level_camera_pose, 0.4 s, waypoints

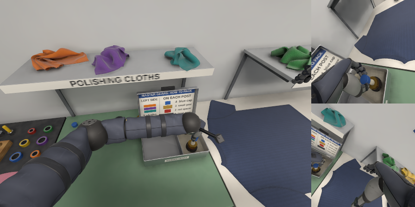R 435 231 295, 0 100 0, 0 0 100, 96, tips 15 -12 123, 21 106 124, 4 106 125, -13 107 122, -28 104 102. L 189 554 365, 1 100 0, -59 0 -81, 23, tips 15 -27 124, 24 -64 126, 6 -67 125, -10 -43 56, -22 -42 51. Head 0 43. Camera 679, 0 68 73, 100 0 0
R609558324500600500500500600096t500500500i500500500m500500500r500500500l500500500 L547638341501600500441500419023t500500500i500500500m500500500r500500500l500500500 E500500

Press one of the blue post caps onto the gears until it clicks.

L547641341501600500441500419008t504466486i497519493m499516493l500501500
